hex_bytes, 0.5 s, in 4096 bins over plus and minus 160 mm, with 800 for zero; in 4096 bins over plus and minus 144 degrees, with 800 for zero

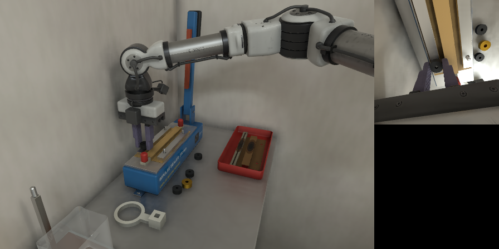R -116 333 581, 0 100 1, 92 0 -40, 23. Base. Camera 428, 0 43 90, 100 0 0

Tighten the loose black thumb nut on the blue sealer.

7FE8068017FD7FD896E01800800800
